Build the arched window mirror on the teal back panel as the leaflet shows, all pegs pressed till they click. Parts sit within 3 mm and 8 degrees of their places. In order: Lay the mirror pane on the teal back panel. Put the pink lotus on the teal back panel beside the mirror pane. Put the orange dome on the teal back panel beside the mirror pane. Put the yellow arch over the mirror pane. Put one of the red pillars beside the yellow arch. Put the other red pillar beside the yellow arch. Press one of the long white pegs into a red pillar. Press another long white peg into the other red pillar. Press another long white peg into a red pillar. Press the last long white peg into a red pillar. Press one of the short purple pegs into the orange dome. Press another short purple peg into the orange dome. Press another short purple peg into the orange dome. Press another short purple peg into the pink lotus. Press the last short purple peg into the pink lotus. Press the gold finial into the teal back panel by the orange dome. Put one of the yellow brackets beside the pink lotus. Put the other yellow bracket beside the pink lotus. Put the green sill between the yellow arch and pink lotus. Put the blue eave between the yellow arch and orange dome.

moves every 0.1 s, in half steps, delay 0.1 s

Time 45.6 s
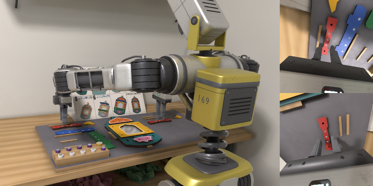C514 R535615586499600500449500586030e602535575 L419616545500600500550500413025e441551478

R500504500
hold
hold
hold
R500510500
R500522500
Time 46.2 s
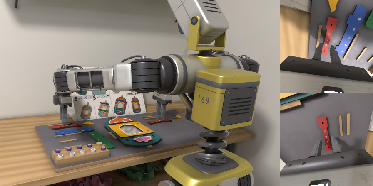C514 R535616586499600500449500586030e602536575 L419616545500600500550500413025e441551478

R500530500501500498500
R500530500
R498524499
R498514499
R500506500
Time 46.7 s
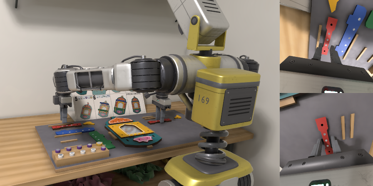C514 R535623586500600500449500586030e600539575 L419616545500600500550500413025e441551478

R502502501500500500470
hold
hold
hold
R500496500
R500482500
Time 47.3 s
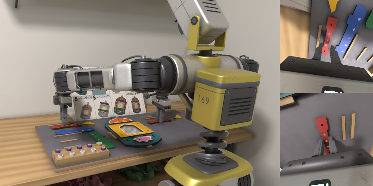C514 R535623586500600500449500586017e600539575 L419616545500600500550500413025e441551478

R498466499500498500500
R493452491500488500500
R484448481500474500500
R475464466500454500500
R467486454500436500500
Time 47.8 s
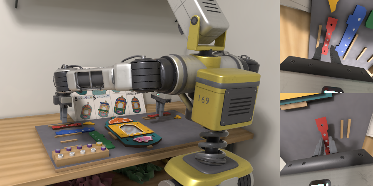C514 R532612582500600500433500575017e600534575 L419616545500600500550500413025e441551478

R463498448500428500500
R462500445498426499500e460496497
R462502445498426499500
R461500447500426500500
R462500445500426500500
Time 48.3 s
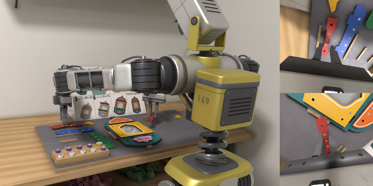C514 R522612568500600500401500516017e590534574 L419616545500600500550500413025e441551478

R462500445500426500500
R463502448499428502500
R465504453499434502500
R474514463500450500500
R483524478500468500500
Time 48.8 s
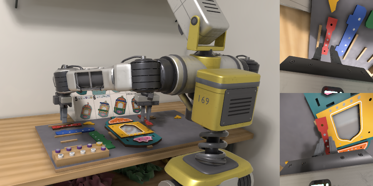C514 R513613555500600500410500456017e580536571 L419616545500600500550500413025e441551478

R493524491500484500500
R497516497
R500508500
R500504500
hold
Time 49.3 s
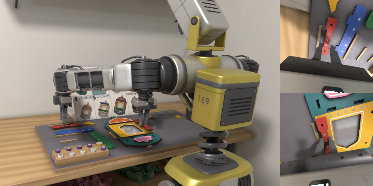C514 R512617554500600500414500450017e578538571 L419616545500600500550500413025e441551478

hold
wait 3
R500504500
R501510498500498500500
hold
hold
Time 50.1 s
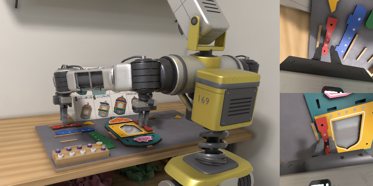C514 R512619553500600500414500449017e578539571 L419616545500600500550500413025e441551478

hold
R500500500500500500510 L500510500
R500500500500500500507 L500522500
L500530500
L500530500500502500500
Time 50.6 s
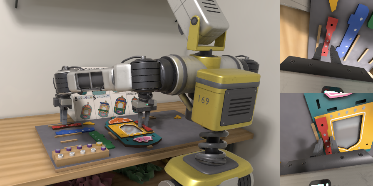C514 R512619553500600500414500449024e578539571 L419619545500600500550500413025e442552478

L500524500
R502498501 L500514500
R501482503500504500500 L500506500
R504464506500510500500 L500502500500500500475
R515462517500526500500e521472507
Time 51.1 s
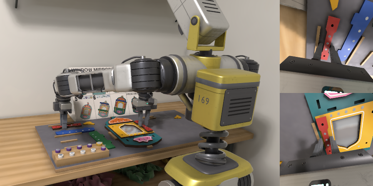C514 R512616554500600500413500451024e578538571 L419623545500600500549500413024e443555479

R527470528500548500534e533474509
R538484539500566500500
R544496546500578500500
R547500549500582500500
R546500551500582500500 L500496500
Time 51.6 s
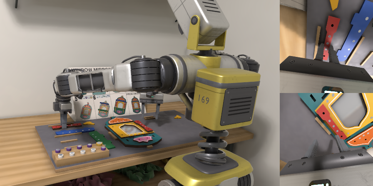C514 R521611563500600500400500503058e587533573 L419623545500600499549500413017e443554479

R544500551500582500500 L500482500
R545500549500584500500 L502464501500502500500
R547500549500584500500e540492501 L513450499500510500500
R547500549500582500500 L529448497500522500500e483472478
R545500549500582500500 L554466494500538500500e484478476
